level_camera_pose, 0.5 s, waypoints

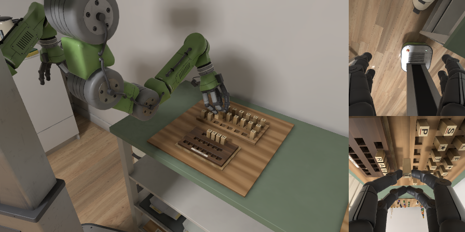R 170 544 800, 38 88 -30, 62 -1 78, 12, tips 18 -13 146, 18 15 146, -18 5 146, -18 -7 146. L -461 472 903, 0 100 0, 97 0 -24, 126, tips 18 74 147, 18 -74 147, -18 -74 147, -18 74 147. Base. Camera 665, -1 58 81, 100 2 0
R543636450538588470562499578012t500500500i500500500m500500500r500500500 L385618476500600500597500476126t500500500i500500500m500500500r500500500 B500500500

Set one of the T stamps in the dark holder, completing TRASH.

R529639439538588470563500578000t500506498i500491497m500493497r500506497
